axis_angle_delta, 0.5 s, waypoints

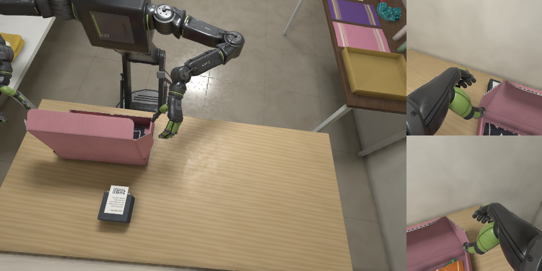R 528 -274 290, 47 58 -66, 83 -54 11, 66, tips 15 7 125, 21 88 126, 4 88 125, -12 88 121, -27 90 109. L 520 258 287, 46 -59 -66, -83 -55 -9, 66, tips 15 -6 124, 21 -88 125, 4 -87 125, -13 -88 122, -28 -90 109. Base. Camera 910 390 1082, -43 5 -90, -8 99 10

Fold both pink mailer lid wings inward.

right position: 2.7 -1.8 -0.2; rotation: -0.06 -0.29 0.95 29.4; gripper: 6.6; thumb: 0.0 0.0 0.0; middle: 0.0 0.0 0.0; little: 0.0 0.0 0.0
left position: 2.8 1.7 -0.2; rotation: 0.06 -0.31 -0.95 29.3; gripper: 6.6; thumb: 0.0 0.0 0.1; index: 0.0 -0.1 0.0; ring: 0.0 0.0 0.0; little: 0.0 0.0 0.1
base: 0.0 0.0 0.0
